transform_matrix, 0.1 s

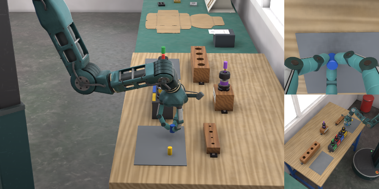R 406 -259 39, -1 -1 -100, -93 -37 1, 11, tips 0 -13 151, 13 7 151, -12 7 151. Base. Camera -518 -1400 849, 52 74 -42, 82 -57 -1
matrix: 0.372 -0.928 -0.008 0.406 -0.928 -0.372 -0.006 -0.259 0.002 0.010 -1.000 0.039; gripper: 0.011; thumb: 0.000 -0.013 0.151; index: 0.013 0.007 0.151; middle: -0.012 0.007 0.151
base: 0.000 0.000 0.000

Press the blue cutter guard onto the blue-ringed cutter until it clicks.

matrix: 0.372 -0.928 -0.009 0.428 -0.928 -0.372 -0.005 -0.247 0.001 0.010 -1.000 0.071; gripper: 0.033; thumb: 0.000 0.018 0.129; index: -0.025 -0.014 0.116; middle: 0.025 -0.014 0.117
